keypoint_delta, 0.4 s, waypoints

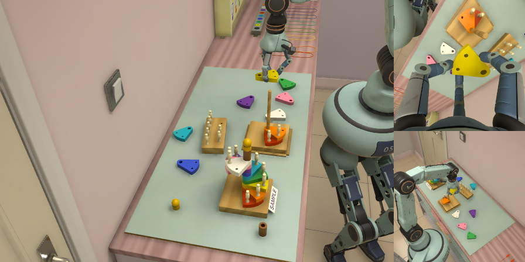R 211 726 1231, -1 100 -2, -100 -1 4, 43, tips 0 -20 145, 44 25 146, -16 9 145. Base. Camera 978, -4 62 79, 100 7 0

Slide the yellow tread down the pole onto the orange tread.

R529498441488499496516500499t500522488i466479489m529486481 B500500500
